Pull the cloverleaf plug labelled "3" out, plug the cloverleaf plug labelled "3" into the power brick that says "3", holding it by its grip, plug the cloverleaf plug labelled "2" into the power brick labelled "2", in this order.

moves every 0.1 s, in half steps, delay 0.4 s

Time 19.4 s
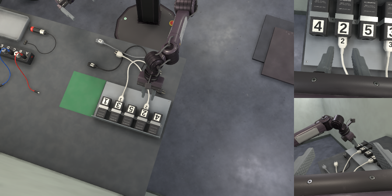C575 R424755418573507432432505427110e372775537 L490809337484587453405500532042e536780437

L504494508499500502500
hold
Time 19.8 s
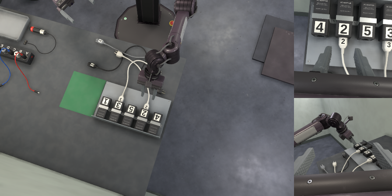C575 R424756416573507432432506427110e371775536 L490808336484587452405500532042e536781437

hold
L502498501
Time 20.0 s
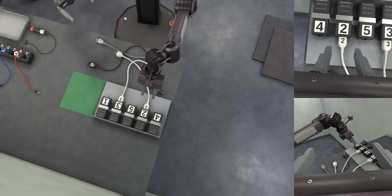C575 R424756417573507432432506427110e372775537 L491808336484586452405500532042e536781438

hold
hold
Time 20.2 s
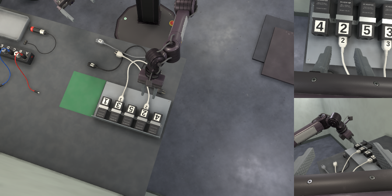C575 R424756416573507432432506427110e372775536 L491808336484586452405500531042e536781437

hold
hold
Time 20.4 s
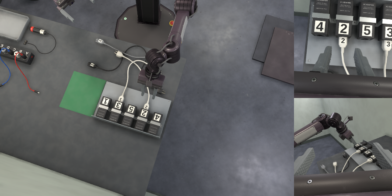C575 R424756416573507432432506427110e372775536 L491808336484586452405500531042e536781437

hold
hold
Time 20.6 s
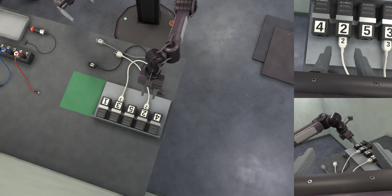C575 R424756416573507432432506427110e372775536 L491808336484586452405500531042e536781437

hold
hold
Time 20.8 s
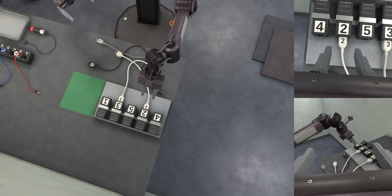C575 R424756416573507432432506427110e372775536 L491808336484586452405500531042e536781437

hold
hold
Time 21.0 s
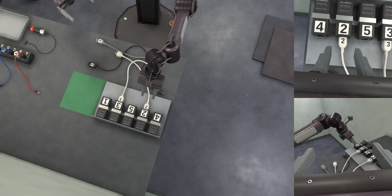C575 R424756416573507432432506427110e372775536 L491808336484586452405500531042e536781437

done
